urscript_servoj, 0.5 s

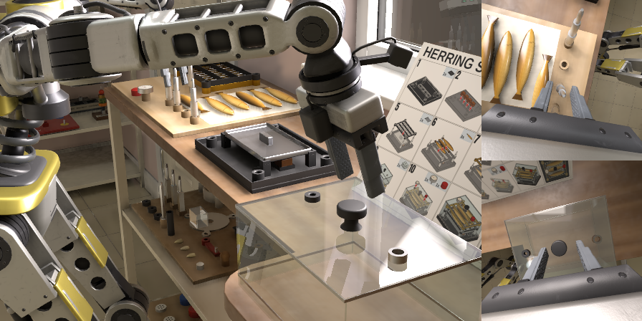R joints 115 58 -114 44 -68 84 -39, 536 -537 203, 28 12 -95, 39 -92 0, 55. L joints 80 113 -85 126 -71 72 -57, 269 383 89, 14 -35 -93, -92 -39 0, 34. Torso joints 400. Base. Camera 365 -1313 539, 3 93 -37, 100 -5 -3
servoj([2.0130, 1.0152, -1.9951, 0.7727, -1.1842, 1.4627, -0.6800]) # right
rq_move(128) # right
servoj([1.3984, 1.9653, -1.4870, 2.2058, -1.2393, 1.2502, -0.9969]) # left
rq_move(175) # left
set_torso([0.400])
set_base([0.000, 0.000, 0.0000])

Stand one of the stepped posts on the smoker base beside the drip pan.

servoj([1.3916, 1.9640, -1.4979, 2.2062, -1.2480, 1.2349, -1.0005]) # left
rq_move(254) # left
set_base([0.000, 0.000, -0.0001])
